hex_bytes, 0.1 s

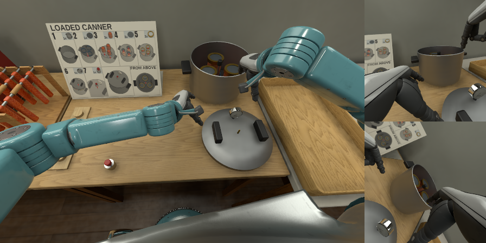R 215 332 378, 27 95 15, -20 -10 97, 72, tips 15 -12 123, 15 105 124, 6 44 74. L 52 422 345, 59 78 19, 19 9 -98, 71, tips 15 12 123, 16 -105 124, 6 -43 74. Base. Camera 1321, 0 82 57, 100 0 0

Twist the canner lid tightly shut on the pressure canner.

8008008008008008003FE80080080080080080080080080080080080080080080041780080080080080080080080080073881E779
